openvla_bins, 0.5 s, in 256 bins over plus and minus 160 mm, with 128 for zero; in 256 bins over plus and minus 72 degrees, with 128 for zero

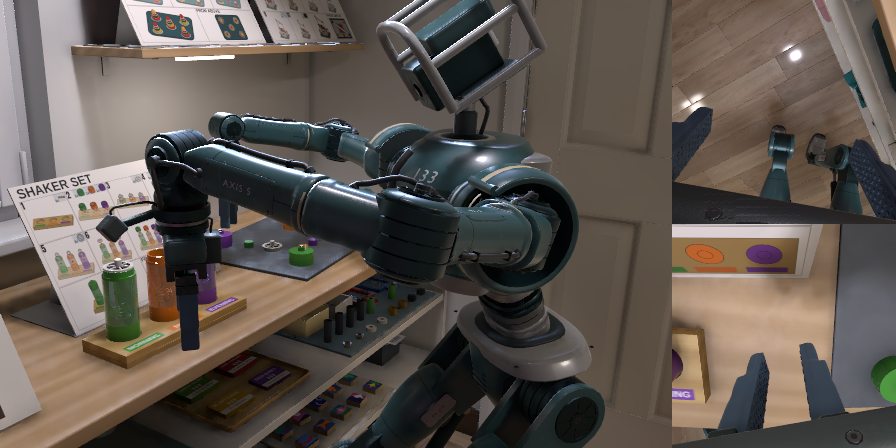R -240 -7 1508, -2 96 28, 28 -26 92, 27. L -189 121 856, -1 96 28, -26 -27 93, 110. Base. Camera 558, 1 -96 -28

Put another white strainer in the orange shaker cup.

162 136 219 128 128 128 62 128 128 128 128 128 128 255 128 128 128
